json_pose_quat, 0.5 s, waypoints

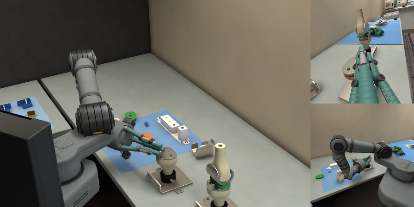R 361 -169 144, -9 -100 0, -85 8 53, 14. Base. Camera -870 -928 1081, 75 46 -47, 50 -86 -5
{"arm": {"position": [0.361, -0.169, 0.144], "rotation": [0.633, 0.602, -0.372, 0.316], "gripper": 0.014}, "base": [0.000, 0.000, 0.000]}

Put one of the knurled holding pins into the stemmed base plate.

{"arm": {"position": [0.361, -0.169, 0.141], "rotation": [0.632, 0.603, -0.373, 0.315], "gripper": 0.024}}
